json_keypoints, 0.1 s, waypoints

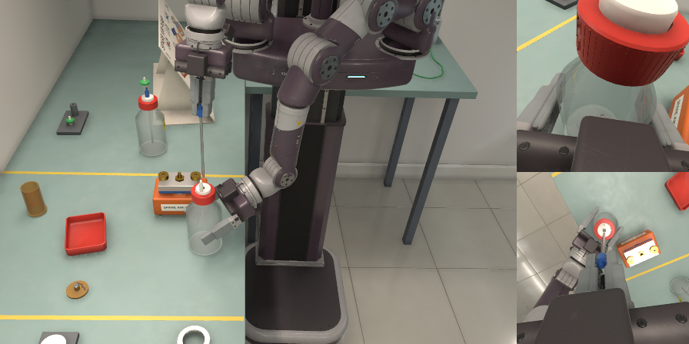R 372 -266 370, 17 -5 -98, -24 -97 1, 10. L 387 -282 71, 43 -82 -38, -88 -47 0, 84. Base. Camera 1201 -173 888, -78 2 -63, -1 100 4
{"right": {"points": [351.7, -260.0, 488.2, 376.1, -251.1, 370.1, 368.9, -280.6, 370.3]}, "left": {"points": [334.4, -184.1, 116.9, 340.8, -306.5, 71.6, 432.3, -257.6, 71.1]}, "base": [0.0, 0.0, 0.000]}

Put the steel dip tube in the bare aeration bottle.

{"right": {"points": [351.5, -259.7, 464.9, 375.0, -255.7, 346.8, 370.1, -275.2, 346.9]}, "left": {"points": [333.9, -184.6, 117.2, 345.0, -304.6, 71.7, 427.4, -260.4, 71.2]}, "base": [0.2, 0.2, -0.001]}
